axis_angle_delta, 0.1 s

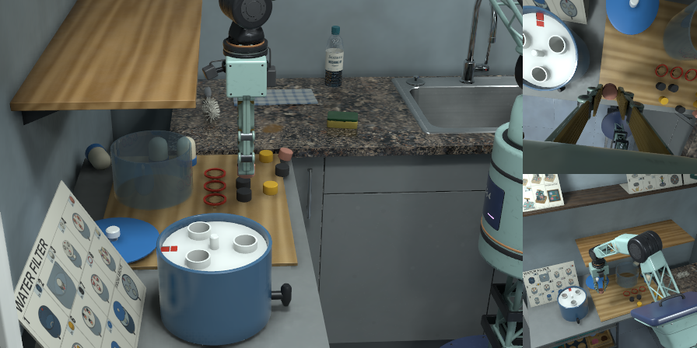R 788 249 237, 0 -2 -100, 0 -100 2, 37. Camera 837 1749 946, -5 -89 -45, -100 5 0

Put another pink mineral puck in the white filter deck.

position: 0.8 6.2 1.9; rotation: 0.97 0.23 0.09 0.9; gripper: 2.3
